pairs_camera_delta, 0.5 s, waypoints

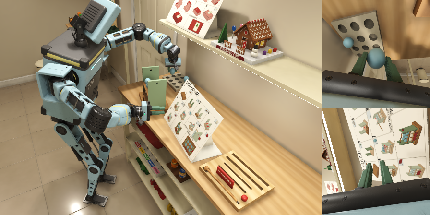R 7 16 1414, 99 -4 15, -5 81 58, 20. L 84 -277 1832, 0 48 88, -100 2 -1, 42. Base. Camera 999, 1 -81 -58

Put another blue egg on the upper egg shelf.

R: position x=+0 y=+1 z=+1 rotation rx=-0.1 ry=-0.1 rz=+0.1 grip=-1 | L: position x=-56 y=+41 z=-137 rotation rx=-5.5 ry=-10.7 rz=-7.5 grip=-3 | base forward=+0 left=+0 turn_left=+0.0
